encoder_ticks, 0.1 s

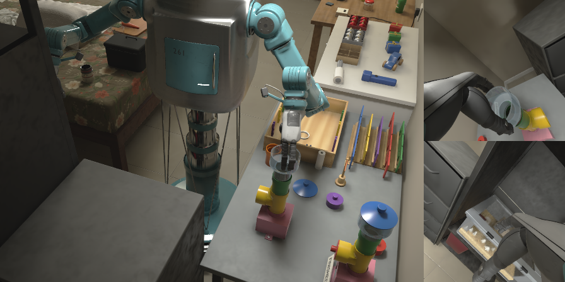R joints -21 53 31 130 53 -75 16, 360 -423 272, 0 0 -100, 100 0 0, 96, tips 15 -12 123, 21 106 124, 4 106 125. L joints 11 37 15 131 32 -103 25, 407 389 311, 2 -1 -100, -97 -26 -1, 78, tips 16 0 126, 22 -92 126, 4 -93 126. Torso joints 394. Base. Camera 1320 453 1112, -73 -23 -64, -31 95 2
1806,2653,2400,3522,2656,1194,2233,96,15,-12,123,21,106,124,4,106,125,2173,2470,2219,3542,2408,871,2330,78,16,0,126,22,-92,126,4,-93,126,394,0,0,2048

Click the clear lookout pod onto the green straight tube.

1806,2653,2400,3522,2656,1194,2233,96,15,-12,123,21,106,124,4,106,125,2148,2461,2218,3537,2393,897,2325,63,19,-45,121,20,-61,123,4,-76,124,394,0,0,2048
